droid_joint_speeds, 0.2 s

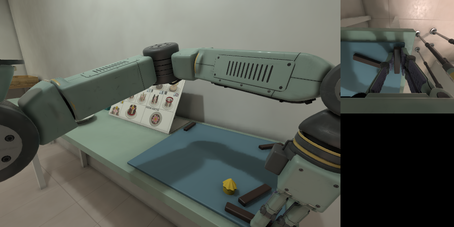R joints 19 107 91 104 70 97 -19, 384 -419 30, 5 20 -98, -97 24 0, 17. Torso joints 619. Base. Camera 129 -324 295, 89 33 -32, 35 -94 2

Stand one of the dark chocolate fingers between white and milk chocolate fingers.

[-0.07, 0.09, -0.11, -0.01, -0.11, 0.08, 0.00, 0.89, 0.000, 0.000, 0.000, 0.00]
